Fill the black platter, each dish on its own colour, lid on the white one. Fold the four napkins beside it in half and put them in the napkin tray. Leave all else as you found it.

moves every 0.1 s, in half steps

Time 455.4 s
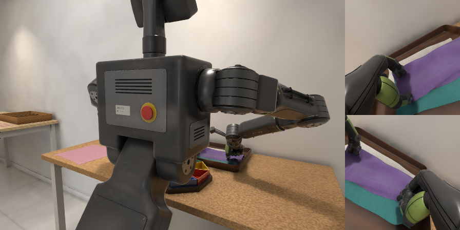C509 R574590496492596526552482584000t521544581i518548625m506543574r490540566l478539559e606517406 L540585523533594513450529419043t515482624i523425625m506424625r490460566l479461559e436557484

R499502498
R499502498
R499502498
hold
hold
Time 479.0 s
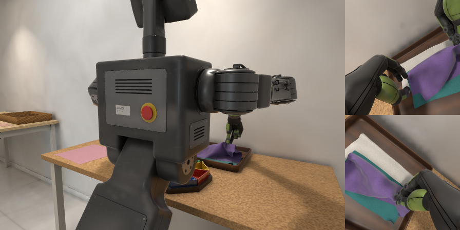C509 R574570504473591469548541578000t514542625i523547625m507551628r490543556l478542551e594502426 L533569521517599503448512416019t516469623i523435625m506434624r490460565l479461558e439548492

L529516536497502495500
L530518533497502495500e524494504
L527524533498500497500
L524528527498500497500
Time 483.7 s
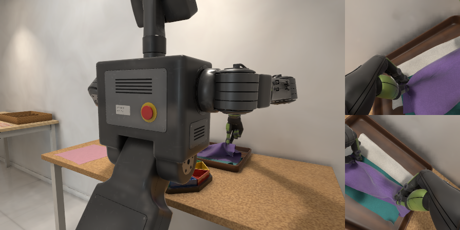C509 R574570504472591469548541578000t514542625i523547625m507551628r490543556l478542551e594502426 L543585534520598500447511416000t514462625i524452625m506451626r490458557l478459551e447551490

L500496500r500499499
R501498494 L498492501498500501500r500498499
R502498492 L497488499497500502500
R501500490 L497486499497500502500
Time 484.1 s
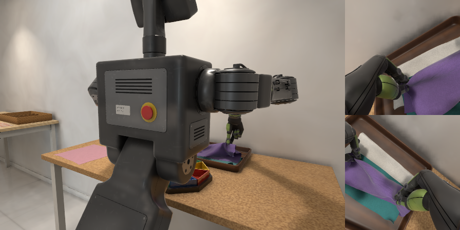C509 R575570503473591469548541578000t514542625i523547625m507551628r490543556l478542551e594502426 L543584534519598498447509416000t514462625i524452625m506451626r490457556l478458551e448550491

R501500490503500501500 L498484501496498505500
R502500487 L497482502496498505500
R502502487 L498482501495500503500
R503502489500502500500 L497482502495500503500
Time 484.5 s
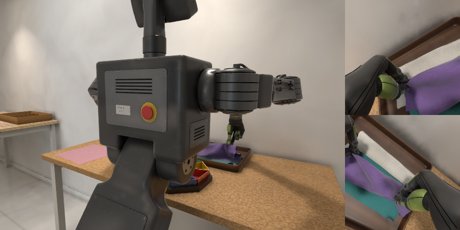C509 R575571501472591470548540578000t514542625i523547625m507551628r490543556l478542551e596502424 L542581534516598495448504415000t514462625i524452625m506451626r490457556l478458551e449548492

R500500488 L497482502496500505500
R501500490 L497482502496500505500
R502500492501500502500 L497486499
R500500493 L497488499498500501500
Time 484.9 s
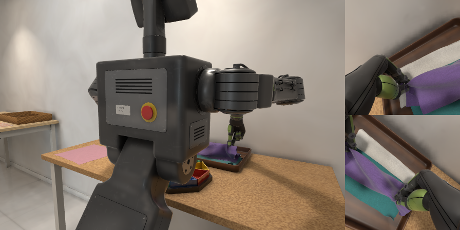C509 R575572500471591471548540578000t514542625i523547625m507551628r490543556l478542551e597502422 L542578535514599492447501415000t514462625i524452625m506451626r490457556l478458551e450546493

R500498493 L497492499
hold
hold
hold
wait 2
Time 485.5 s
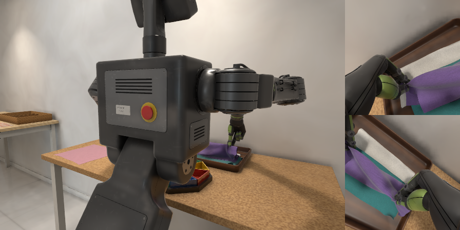C509 R575572499471591471548540578000t514542625i523547625m507551628r490543556l478542551e598502422 L542578535514599492448500415000t514462625i524452625m506451626r490457556l478458551e450545494

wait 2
R498500497498500501500 L499500498498500501500
R495504496495500503500 L499502498497500502500
R494508494491500505500 L498502497495500503500
R494508494490500506500 L498502497495500503500
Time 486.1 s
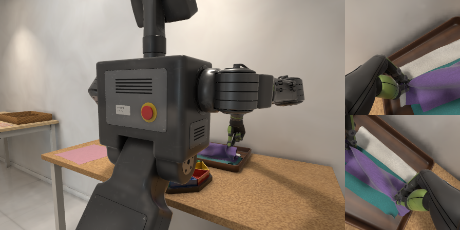C509 R575573499469589467547544576000t514542625i523547625m507551628r490543556l478542551e597503423 L541578535512599489448497415000t514462625i524452625m506451626r490457556l478458551e451545494

R494510494488500507500 L498502497493500504500
R491512494488500507500 L500504496493500504500
R493512493488500507500 L500504496494502506500
R493510493488500507500 L500504496494502506500
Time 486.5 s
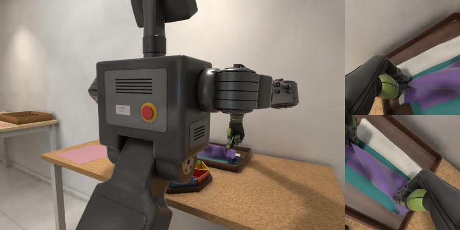C509 R573576498464584460545553572000t514542625i523547625m507551628r490543556l478542551e594506425 L541580534509598484447491415000t514462625i524452625m506451625r490457556l478458551e453544494

R491510494490500506500 L498504497493500504500
R494508494490500506500 L496504498495500503500
R495506496491500505500 L498502497497500502500
R495504496 L498502497497500502500
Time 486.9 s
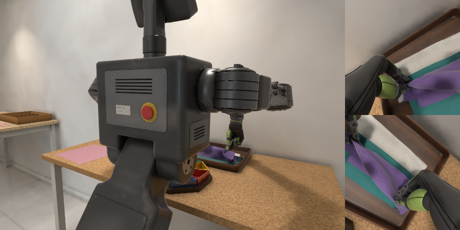C509 R572578497460579454542561568000t514542625i523547625m507551628r490543556l478542551e591508428 L541581533506598481447487416000t514462625i524452625m506451625r490457556l478458551e454544494

R497502495498500501500
R500498496
hold
hold
hold
